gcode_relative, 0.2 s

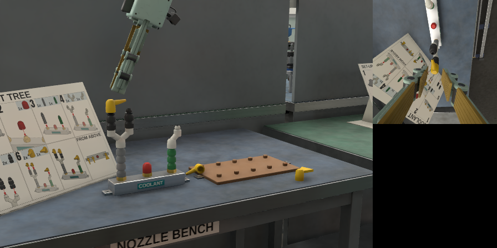R 493 991 1096, 10 36 -93, -96 27 0, 37. Base. Camera -731 1467 1263, 86 -47 -21, -48 -88 1

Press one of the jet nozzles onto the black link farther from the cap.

G91 G1 X0.1 Y0.3 Z-0.6 A0.1 B-0.2 C0.0 S37.3
